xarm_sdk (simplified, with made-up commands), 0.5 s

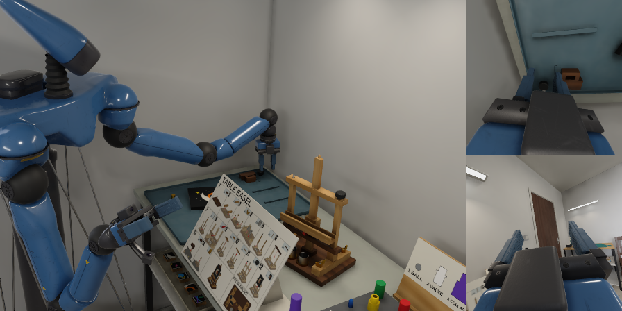R 527 -278 402, 80 -11 59, -14 -99 0, 94. L 445 746 75, 3 3 -100, -83 -56 -4, 40. Base. Camera 1005 -1078 943, -34 85 -40, 92 38 3
right.set_servo_cartesian([527.2, -277.9, 402.4, 0.2, -53.9, 171.6])
right.set_gripper_position(850)
left.set_servo_cartesian([444.6, 745.6, 74.7, -177.8, 0.7, -55.8])
left.set_gripper_position(365)
base.move(0.0, 0.0, 0.0)

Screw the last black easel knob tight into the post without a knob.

right.set_servo_cartesian([527.3, -278.2, 402.2, 0.2, -53.9, 171.6])
left.set_servo_cartesian([401.0, 792.5, 57.9, -180.2, 0.3, -41.1])
base.move(0.1, -0.1, 0.0)
